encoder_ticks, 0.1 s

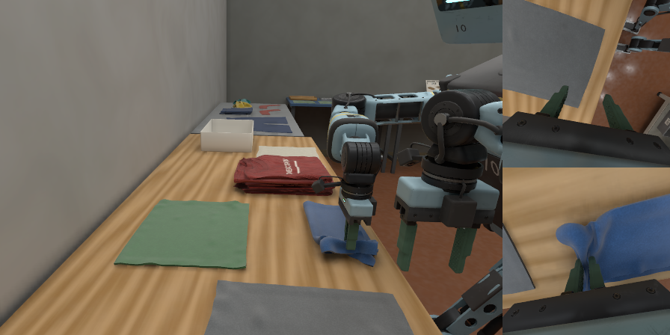R joints 114 9 -100 96 -95 80 -92, 436 24 38, 0 -1 -100, -1 -100 1, 12. L joints 125 68 -90 125 97 -94 -32, 406 306 172, 0 0 -100, -100 0 0, 65. Torso joints 401. Base. Camera 657 732 441, 2 -95 -30, -100 -3 2
3339,2150,905,3143,971,2957,1005,12,3470,2820,1027,3474,3147,976,1683,65,401,0,0,2048

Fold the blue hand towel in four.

3350,2158,915,3154,982,2967,1005,6,3470,2820,1027,3474,3146,976,1683,65,401,0,0,2048
